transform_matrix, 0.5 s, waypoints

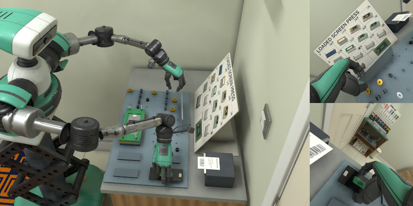R 626 -189 27, 0 -1 -100, 0 -100 1, 65, tips 15 7 124, 24 87 125, 6 86 125, -10 40 66, -21 39 60. L 631 224 142, 0 -1 -100, -99 17 0, 23, tips 15 -28 125, 24 -66 126, 6 -66 126, -10 -40 66, -22 -39 60. Base. Camera 680 -966 1080, -9 75 -66, 99 10 -2
right matrix: 1.000 0.002 -0.004 0.626 0.002 -1.000 -0.007 -0.189 -0.004 0.007 -1.000 0.027; gripper: 0.065; thumb: 0.015 0.007 0.124; index: 0.024 0.087 0.125; middle: 0.006 0.086 0.125; ring: -0.010 0.040 0.066; little: -0.021 0.039 0.060
left matrix: -0.169 -0.986 -0.004 0.631 -0.986 0.169 -0.008 0.224 0.009 0.003 -1.000 0.142; gripper: 0.023; thumb: 0.015 -0.028 0.125; index: 0.024 -0.066 0.126; middle: 0.006 -0.066 0.126; ring: -0.010 -0.040 0.066; little: -0.022 -0.039 0.060
base: 0.000 0.000 0.000

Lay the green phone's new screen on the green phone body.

right matrix: 1.000 0.002 -0.004 0.626 0.002 -1.000 -0.003 -0.189 -0.004 0.003 -1.000 0.021; gripper: 0.056; thumb: 0.015 0.012 0.124; index: 0.024 0.082 0.125; middle: 0.006 0.082 0.125
left matrix: -0.168 -0.986 -0.004 0.631 -0.986 0.168 -0.008 0.225 0.009 0.003 -1.000 0.142; index: 0.024 -0.065 0.126; ring: -0.010 -0.040 0.065; little: -0.021 -0.039 0.060
